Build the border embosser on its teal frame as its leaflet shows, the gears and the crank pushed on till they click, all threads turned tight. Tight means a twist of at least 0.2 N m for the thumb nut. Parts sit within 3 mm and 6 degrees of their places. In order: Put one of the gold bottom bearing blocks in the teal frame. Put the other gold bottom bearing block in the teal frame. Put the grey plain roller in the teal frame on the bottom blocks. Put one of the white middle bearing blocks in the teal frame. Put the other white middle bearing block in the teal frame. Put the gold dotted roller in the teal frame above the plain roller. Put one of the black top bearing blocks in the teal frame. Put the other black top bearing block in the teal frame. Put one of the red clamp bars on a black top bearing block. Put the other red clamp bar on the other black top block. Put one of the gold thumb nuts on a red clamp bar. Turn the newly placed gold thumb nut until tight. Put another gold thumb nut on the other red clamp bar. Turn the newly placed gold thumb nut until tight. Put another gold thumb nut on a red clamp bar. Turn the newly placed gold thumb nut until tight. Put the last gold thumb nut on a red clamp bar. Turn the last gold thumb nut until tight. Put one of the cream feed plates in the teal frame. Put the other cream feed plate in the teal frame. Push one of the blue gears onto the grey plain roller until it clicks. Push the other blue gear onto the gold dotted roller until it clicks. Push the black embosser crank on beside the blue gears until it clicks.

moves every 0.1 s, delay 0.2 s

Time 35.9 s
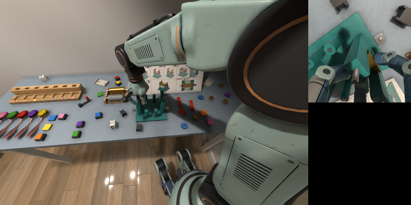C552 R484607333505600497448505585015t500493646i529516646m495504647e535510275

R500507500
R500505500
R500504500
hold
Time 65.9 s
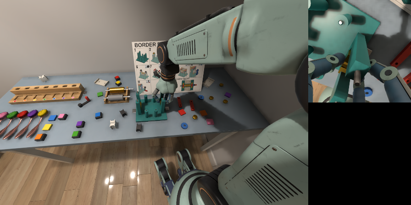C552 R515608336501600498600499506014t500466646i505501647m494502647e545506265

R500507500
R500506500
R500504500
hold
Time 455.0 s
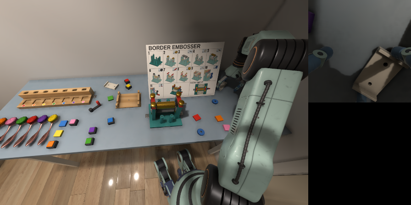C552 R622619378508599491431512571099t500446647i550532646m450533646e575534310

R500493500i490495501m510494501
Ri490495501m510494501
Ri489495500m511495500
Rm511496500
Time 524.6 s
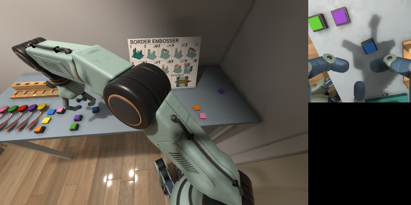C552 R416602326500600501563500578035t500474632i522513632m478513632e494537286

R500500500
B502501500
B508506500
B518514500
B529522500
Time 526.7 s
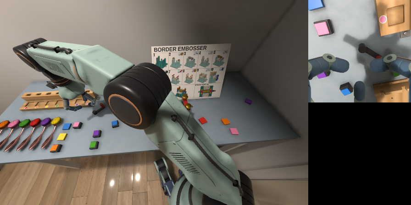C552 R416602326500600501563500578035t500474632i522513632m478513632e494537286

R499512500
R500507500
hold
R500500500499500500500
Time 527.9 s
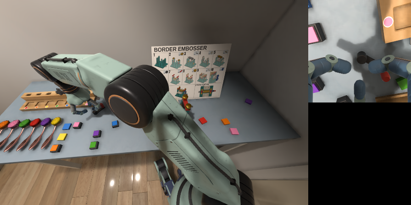C552 R416616327500600500565500576028t500478632i519511632m481511632e493539287

R500510502t500499501i500500501m500500501
R500509501t500500501
R500508500t500500501
R500508500t500501500
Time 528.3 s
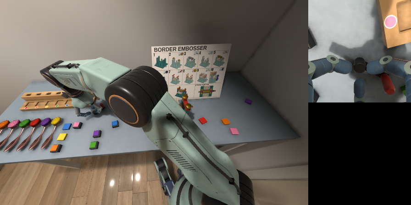C552 R416622328500600500567500574026t500478633i518510632m482510632e492541288

R500507500
R500506500
R500504500
R500503500
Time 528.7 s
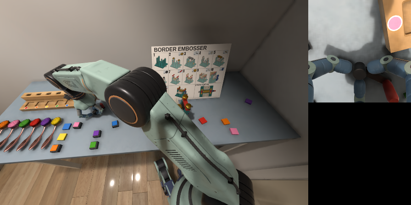C552 R417625328500600500567500574026t500479633i518510633m482511633e492541288

R500502500
hold
hold
Rt500505500i495497500m505497500
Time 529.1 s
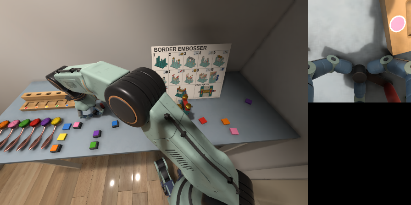C552 R417626328500600500567500574026t500479633i518511633m482511633e492541289

hold
Rt500505500
Rt500504500i495497500m505497500
Rt500500499i498499499m502499499
Rt500502497i495497496m505497496
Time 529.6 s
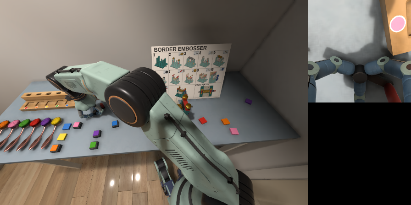C552 R417626328500600500567500574016t500484633i514508634m486508634e492541289

Rt500505495i492495493m508495493
Rt500506496i491495493m509495493
R500499500i491496494
R500498500
R500496500
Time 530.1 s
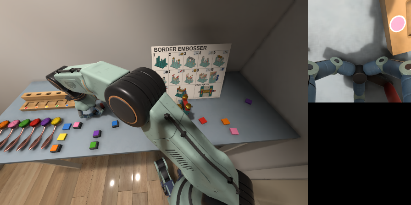C552 R417626328500600500567500574015t500484631i514507632m486507632e492541289

R500494500
R500491500
R500490500
R500491499
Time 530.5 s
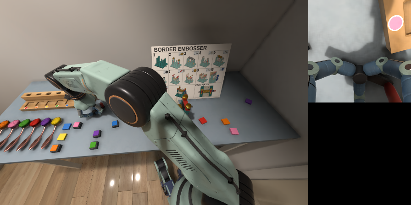C552 R417624328500600500567500574014t500485631i513507632m486507632e492541288

hold
hold
hold
R500490501
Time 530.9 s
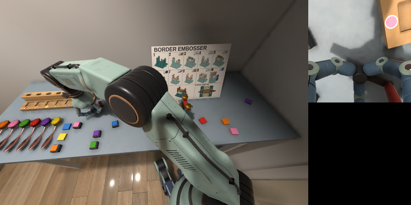C552 R417621328500600500567500574014t500485631i513507632m486507632e492540288

R500478500
R500467500
R501460500
R501453500
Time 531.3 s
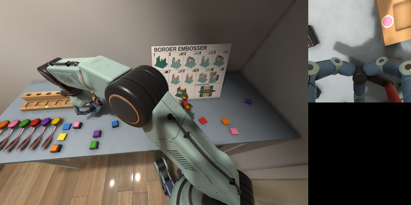C552 R416615328500600500567500574015t500485631i513507632m486507632e493539287

R501446499
R504443499
R510446499
R526458499
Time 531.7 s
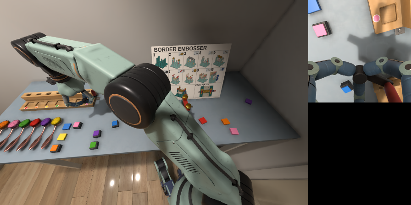C552 R417590328500600501567500574015t500485631i513507632m486507632e493537286

R543473498
R554487497
R556496496
R557500496
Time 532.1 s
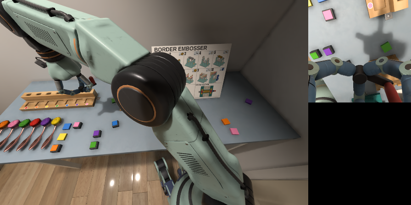C552 R430577327500600501567500574015t500485631i513507632m486507632e508524282

R559500497
R559500497t500504498i490497494m510496493
R557500496
R557499496
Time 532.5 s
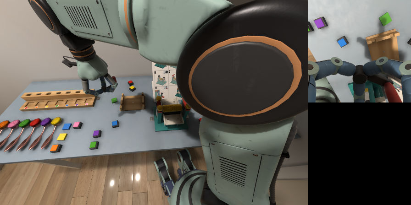C552 R459577326499600501567500574015t500485631i513507632m486507632e530511274

R557499497
R557500497
R557500497
R557500497
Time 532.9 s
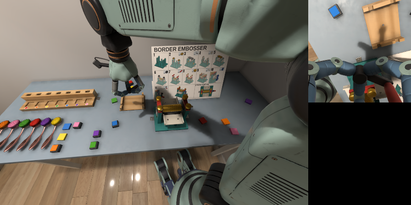C552 R481577324499600501567500574015t500485631i513507632m486507632e547505263

R556499497
R554499497
R550500497
R540500498
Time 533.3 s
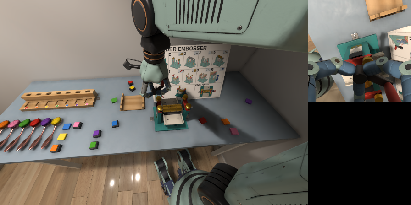C552 R506577323499600501567500574015t500485631i513507632m486507632e555503248

R531499499
R523499500
R517500500499500499500
R508500500
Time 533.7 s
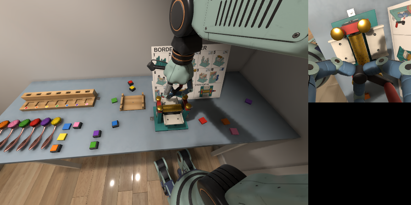C552 R523577322499600501567500574015t500485631i513507632m486507632e554503240

hold
hold
B499499500
B498495500
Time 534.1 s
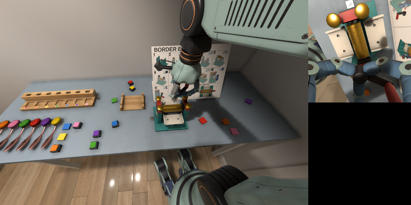C552 R526577322500600500567500574015t500485631i513507632m486507632e554503239

R501500500 B497488500
B495481500
B494474500
R501499500 B493470500
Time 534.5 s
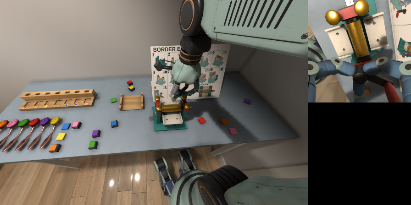C552 R526577322500600500567500574015t500485631i513507632m486507632e555503240

Rt500503499i489497493m511497493 B492469500
B492470500
B493474500
B495480500
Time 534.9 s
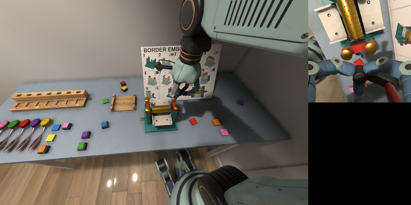C552 R526577322500600500567500574015t500484632i513507632m486507632e554503240

B497487500
hold
hold
hold
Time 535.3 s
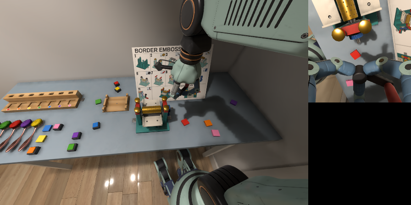C552 R526577322500600500567500574015t500484632i513507632m486507632e553503239

hold
hold
hold
R500499500500501501500
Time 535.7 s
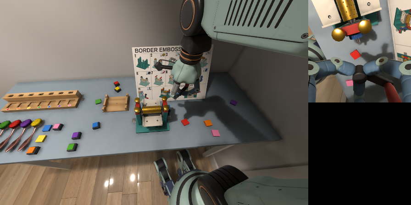C552 R526577322500600500567500574015t500484632i513507632m486507632e554503239

R501495500499503506500
R501491500498506512500
R501492499497509519500
R501497500495511524500
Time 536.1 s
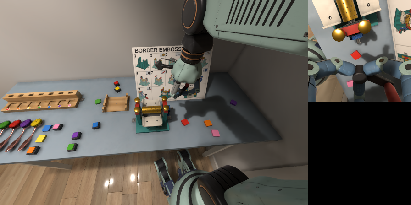C552 R526575322494600499569505572015t500484632i513507632m486507632e552503238

R502507500492513528500
R502516501491514530500
R502513502493510522500
R501505501497504509500
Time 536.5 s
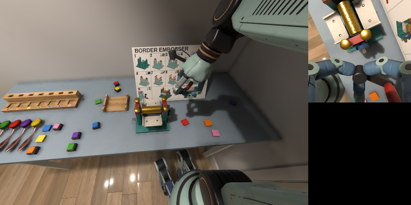C552 R526577322452587495572543554015t500484632i513507632m486507632e542504240

hold
hold
R500500500500500500500
hold
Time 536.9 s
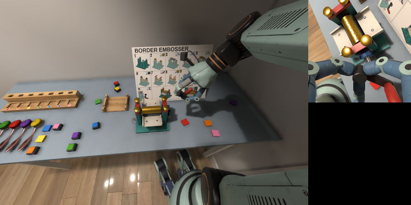C552 R526578322444583494570551550015t500484632i513507632m486507632e541504243

R499500501
R497496508
R495492516
R492488524499502503500
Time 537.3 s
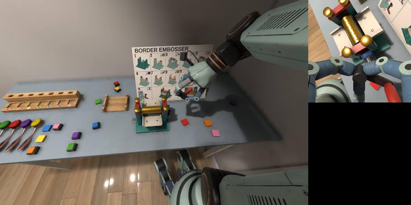C552 R525577323444583494570551550015t500484632i513507632m486507632e541504244

R491486527497504508500
R495489517492507518500
R501493504487510527500
R505498492485510531500
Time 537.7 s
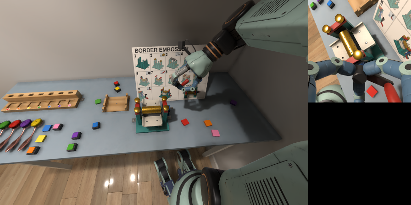C552 R522572332433574493565563542015t500484632i513507632m486507632e543504254

R507502485483509532500
R508508481482507532500
R509515481482505531500
R507529485485503525500
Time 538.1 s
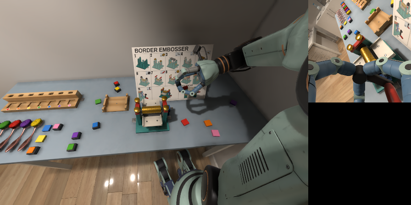C552 R524572326405528491527595512015t500484632i513507632m486507632e546506266

R505542489488502518500
R502547494493500510500
R501546498
R500537500
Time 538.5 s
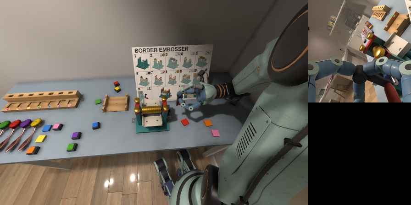C552 R526587322400504491504600498015t500484632i513507632m486507632e557513286

R500528500500500499500
R500521500
R500515500
R500508500
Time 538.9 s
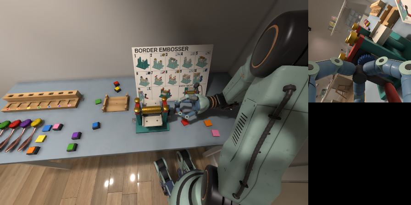C552 R526600321400504491504600497015t500484632i513507632m486507632e562520297

R500503500t500502499i489498492
hold
hold
R498500500
